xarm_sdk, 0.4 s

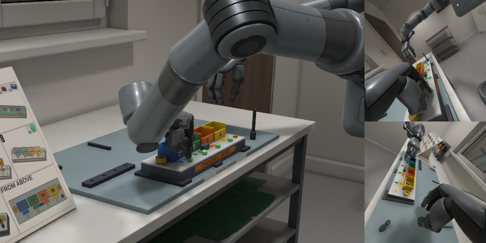R 511 -178 121, 0 1 -100, 47 88 1, 26, tips 17 26 123, 25 68 125, 6 68 124, -13 40 67. L 449 167 67, -4 -36 -93, -7 93 -35, 0, tips 24 -44 81, 23 -46 123, 6 -44 75, -13 -40 67. Base. Camera -139 1297 476, 45 -85 -26, -88 -48 4
right.set_servo_cartesian([511.2, -178.4, 121.0, 179.5, -0.3, 152.0])
right.set_gripper_position(228)
right.move_thumb(16.8, 25.7, 123.3)
right.move_index(25.4, 67.8, 124.6)
right.move_middle(5.6, 68.0, 124.5)
right.move_ring(-13.1, 40.0, 66.8)
left.set_servo_cartesian([448.7, 167.0, 66.8, -159.2, -3.6, -177.3])
left.set_gripper_position(0)
left.move_thumb(23.9, -44.1, 80.6)
left.move_index(23.4, -45.8, 123.1)
left.move_middle(5.6, -44.1, 75.1)
left.move_ring(-13.1, -39.9, 67.2)
base.move(0.0, 0.0, 0.0)

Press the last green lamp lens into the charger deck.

right.set_servo_cartesian([512.6, -178.2, 120.0, 179.6, -0.3, 152.0])
right.set_gripper_position(231)
right.move_thumb(16.9, 25.5, 123.3)
right.move_index(25.3, 68.0, 124.6)
right.move_middle(5.6, 68.5, 124.4)
right.move_ring(-13.1, 40.1, 66.4)
left.set_servo_cartesian([448.7, 168.1, 52.3, -159.6, -3.7, -177.2])
left.move_thumb(24.0, -44.3, 80.0)
left.move_index(23.3, -47.9, 123.8)
left.move_middle(5.6, -44.1, 75.0)
left.move_ring(-13.3, -39.6, 67.6)
